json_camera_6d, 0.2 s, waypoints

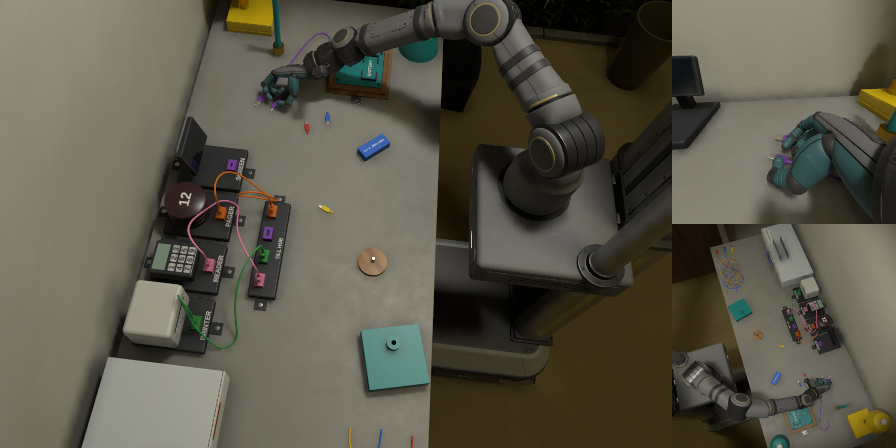R -142 -275 1284, -41 84 36, -84 -50 21, 6, tips 15 26 91, 15 53 92, 5 36 62. Base. Camera 1047, 4 -44 -90
{"arm": {"position": [-0.142, -0.275, 1.284], "rotation": [-0.358, 0.215, -0.909, -0.838, -0.503, 0.211], "gripper": 0.006, "thumb": [0.015, 0.026, 0.091], "index": [0.015, 0.053, 0.092], "middle": [0.005, 0.036, 0.062]}, "base": [0.000, 0.000, 0.000]}

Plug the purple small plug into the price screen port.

{"arm": {"position": [-0.145, -0.267, 1.295], "rotation": [-0.354, 0.219, -0.909, -0.842, -0.499, 0.208], "gripper": 0.006, "thumb": [0.015, 0.026, 0.091], "index": [0.014, 0.053, 0.092], "middle": [0.005, 0.037, 0.062]}, "base": [0.000, 0.000, 0.000]}
